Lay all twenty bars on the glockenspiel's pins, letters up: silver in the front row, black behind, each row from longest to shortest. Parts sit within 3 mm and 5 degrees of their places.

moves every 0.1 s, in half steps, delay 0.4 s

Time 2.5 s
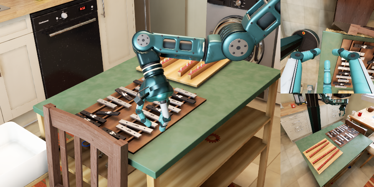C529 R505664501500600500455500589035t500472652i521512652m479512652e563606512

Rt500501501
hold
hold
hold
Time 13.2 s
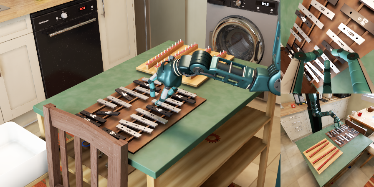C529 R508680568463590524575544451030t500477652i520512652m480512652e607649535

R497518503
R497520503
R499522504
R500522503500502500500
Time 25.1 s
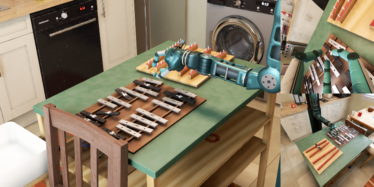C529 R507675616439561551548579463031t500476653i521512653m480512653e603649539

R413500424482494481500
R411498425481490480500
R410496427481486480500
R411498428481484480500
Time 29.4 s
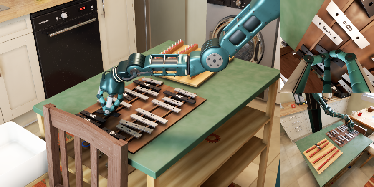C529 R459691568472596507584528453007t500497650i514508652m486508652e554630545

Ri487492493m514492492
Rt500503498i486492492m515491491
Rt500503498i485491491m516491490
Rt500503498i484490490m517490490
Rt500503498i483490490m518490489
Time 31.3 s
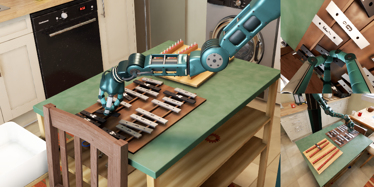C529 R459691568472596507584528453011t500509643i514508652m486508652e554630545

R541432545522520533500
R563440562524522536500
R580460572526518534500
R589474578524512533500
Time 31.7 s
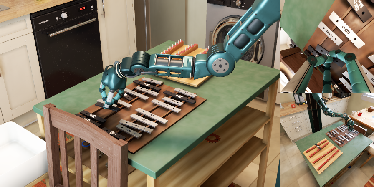C529 R460683571463591516578540452011t500509643i514508652m486508652e559634543

R593486579524506530500
R592490577523500526500
R583496569516494518500
R574498561511490512500
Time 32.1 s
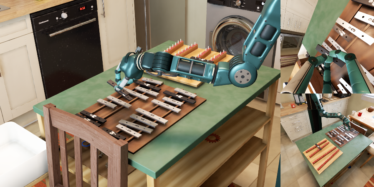C529 R473671584445575537558566452011t500509643i514508652m486508652e577643541

R567498555506488508500
R562498551503486506500
R562498553500488500500
R565500556497490492500
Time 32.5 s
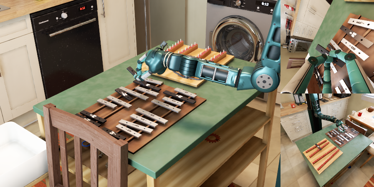C529 R491669600433559545546581463011t500509643i514508652m487508652e596648540

R574502567493490483500
R585504582492492476500
R592510589487498470500
R595512589483506465500
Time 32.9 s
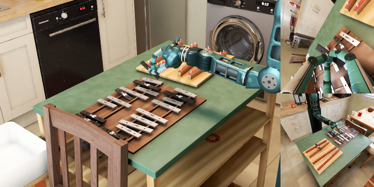C529 R505669612428557539548582469011t500509643i514508652m487508652e603649538

R592514586480512463500
R586516581478516464500
R573518571481518470500
R560520559485518475500
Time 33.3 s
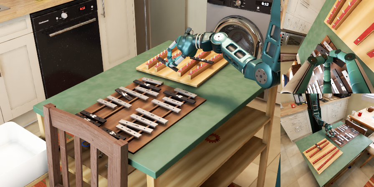C529 R524671629439572531563569465011t500509643i514508652m487508652e602648545

R545522540486516479500
R531522522489512485500
R516516509494506492500
R506506503
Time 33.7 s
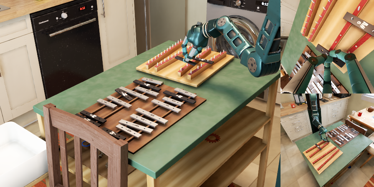C529 R543675645461589525572546448011t500509643i514508652m487508652e599645559

hold
hold
R499502501500496500500
R499506501500494500500
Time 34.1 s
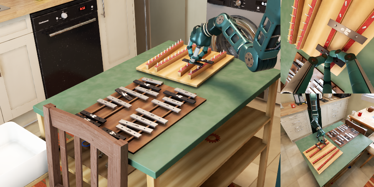C529 R549679650471593521572536440011t500509643i514508652m487508652e598643565

R499508501500496500500
R500510500
R500510500
R501512499
R501516499
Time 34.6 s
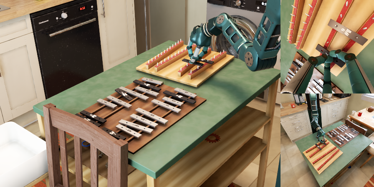C529 R549680650470593520573536442011t500509643i514508652m487508652e598643566

R500516500
hold
R500502500
hold
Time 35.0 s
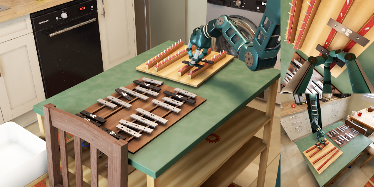C529 R549682650470593520573536442011t500509643i514508652m487508652e598643566

hold
Rt500498501i478487485m522487485
Rt500487506i489493493m511494493
Rt500474509i501501499m498501499
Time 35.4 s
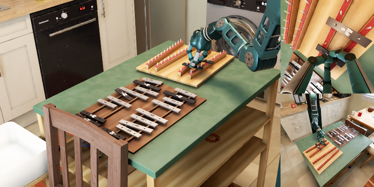C529 R549684650470593520573536442011t500509643i514508652m487508652e598643565

Rt500473508i506503500m493504500
Rt500480505i507504501m492504501
hold
Rt500494501i502501501m498501501
Rt500496499
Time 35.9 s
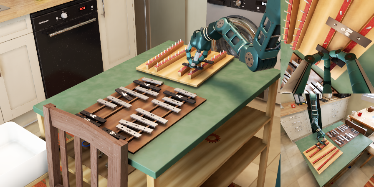C529 R549684650470593520573536442011t500492650i514508651m486508652e598643565

hold
hold
R497492497503498500500t500500501
R491478492507494504500t500500501
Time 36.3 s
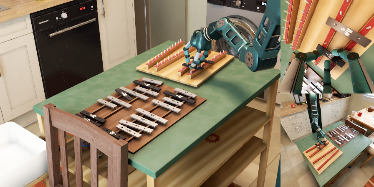C529 R549684650470593520573536442030t500477653i521512653m479512653e598643565

R485468475513486506500
R476468449520476505500
R465472425530464497500
R456476412545450486500
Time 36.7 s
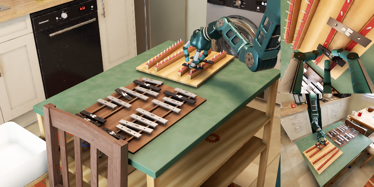C529 R548683650470593521574537444030t500476652i520512653m480512653e598643565

R456482417555442474500
R464490432562440467500
R473496446565442461500
R481502456564444458500
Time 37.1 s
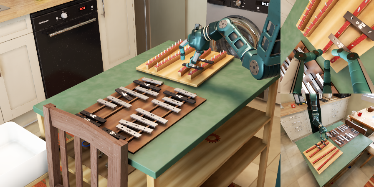C529 R542676638464588531584545469030t500476653i520512653m480512653e600646556

R487504461566446457500
R490504464566446457500
R487502467564444456500
R484498470564444456500
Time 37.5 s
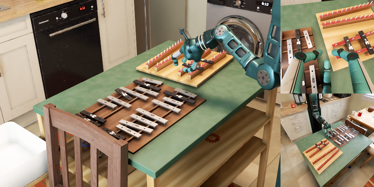C529 R535674624467576556594522526030t500476653i520512653m480512653e603648543

R483494471563444457500
R479490470564442458500
R474484469563442460500
R470482468563442460500
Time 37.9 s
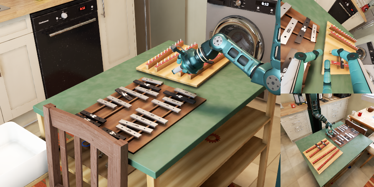C529 R532674617462555574574470560030t500476653i520512653m480512653e607649535

R467480465563442460500
R464480462565440461500
R464482459565440461500
R465484458563440460500
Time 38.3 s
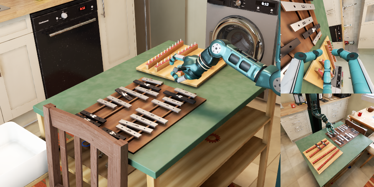C529 R526671610443533575531424557030t500476653i520512653m480512653e611649531

R467488456562442459500
R467490456564442458500
R468492458564442458500
R471494458563442457500
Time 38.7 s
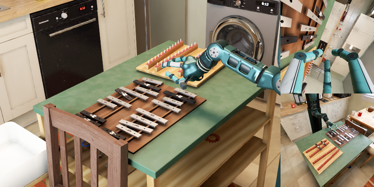C529 R518666601420521557487402517030t500476653i520512653m480512653e612648531

R477502457561442456500
R484514458561444453500
R489522461561444453500
R494526462560444452500
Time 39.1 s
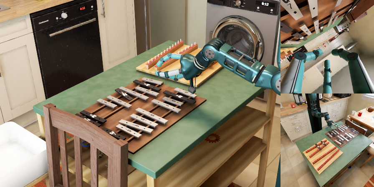C529 R511665591408528529462417460030t500476653i520512653m480512653e612649532

R495526466561446450500
R494522468561446450500
R488516468560444452500
R483510468561442453500
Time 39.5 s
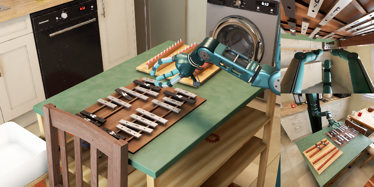C529 R508668582415551509468460414030t500476653i520512653m480512653e609649534

R477508463560442454500
R468508455560440457500
R462512444556438459500
R453518433548440465500
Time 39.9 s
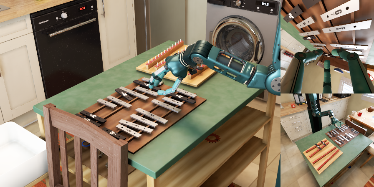C529 R507673575436576507502511401030t500476653i520512653m480512653e606649536

R451526432534448471500
R460536443519460476500
R474540460508474483500
R490538478501486487500
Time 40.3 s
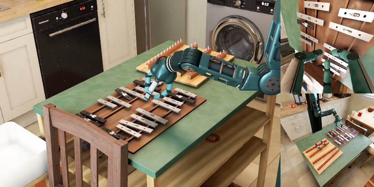C529 R500676564457588519552541425030t500476653i520512653m480512653e599648536

R498526490500494492500
R501512496
hold
hold
